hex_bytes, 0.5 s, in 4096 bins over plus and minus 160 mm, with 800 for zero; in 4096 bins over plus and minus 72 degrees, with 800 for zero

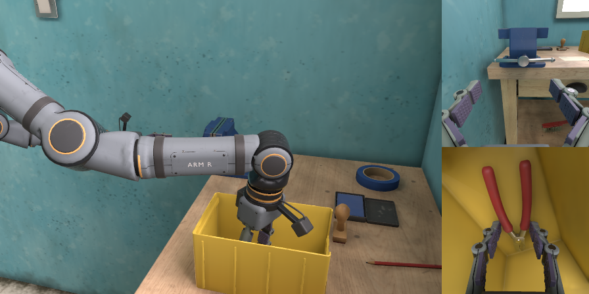R 59 504 633, -10 99 9, -68 0 -73, 49. L -176 506 1191, 97 -3 -23, -23 0 -97, 106. Camera 541, 0 40 92, 100 0 0

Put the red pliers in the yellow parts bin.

8088058327FC805800661800800800800800800000
